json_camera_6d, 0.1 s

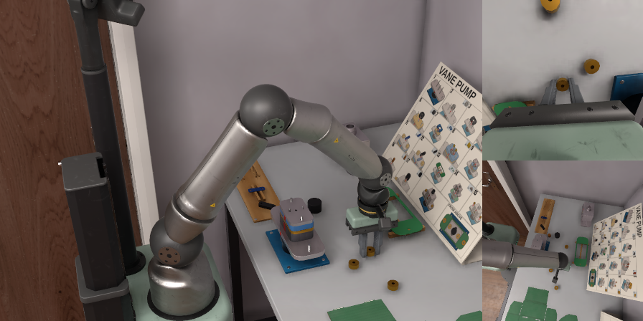R 306 213 1718, 5 84 54, -97 17 -18, 24. Base. Camera 1993, -5 -84 -54
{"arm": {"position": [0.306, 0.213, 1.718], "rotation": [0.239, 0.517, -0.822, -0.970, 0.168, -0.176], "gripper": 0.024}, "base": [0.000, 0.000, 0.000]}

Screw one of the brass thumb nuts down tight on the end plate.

{"arm": {"position": [0.305, 0.202, 1.711], "rotation": [0.239, 0.516, -0.822, -0.970, 0.169, -0.176], "gripper": 0.000}, "base": [0.000, 0.000, 0.000]}
